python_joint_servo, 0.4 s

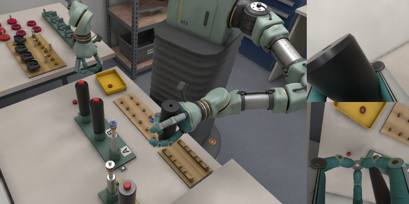R joints 94 55 -99 112 -122 100 141, 455 -282 168, 0 0 -100, 41 91 0, 19, tips 0 -19 132, 15 8 132, -15 8 133. L joints 80 56 -97 113 -17 -43 -149, 654 191 322, 92 -40 0, -40 -92 0, 30, tips 0 -14 123, 19 -14 147, -28 -14 147. Torso joints 327. Base. Camera 1047 434 871, -61 -39 -69, -59 81 7
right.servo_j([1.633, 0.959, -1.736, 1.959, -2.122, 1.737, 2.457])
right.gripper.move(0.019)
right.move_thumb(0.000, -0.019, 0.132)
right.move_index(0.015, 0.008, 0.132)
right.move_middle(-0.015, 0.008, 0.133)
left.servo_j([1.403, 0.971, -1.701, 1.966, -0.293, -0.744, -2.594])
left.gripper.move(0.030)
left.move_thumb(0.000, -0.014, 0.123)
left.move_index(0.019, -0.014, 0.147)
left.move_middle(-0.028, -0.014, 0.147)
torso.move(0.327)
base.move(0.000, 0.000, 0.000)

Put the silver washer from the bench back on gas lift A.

right.servo_j([1.791, 0.823, -1.692, 1.865, -2.030, 1.901, 2.414])
right.gripper.move(0.004)
right.move_thumb(0.000, -0.016, 0.131)
right.move_index(0.010, 0.006, 0.130)
right.move_middle(-0.010, 0.005, 0.130)
left.servo_j([1.410, 0.971, -1.706, 1.966, -0.280, -0.741, -2.601])
left.gripper.move(0.036)
left.move_thumb(0.000, -0.028, 0.110)
left.move_index(0.018, 0.002, 0.145)
left.move_middle(-0.032, -0.006, 0.146)
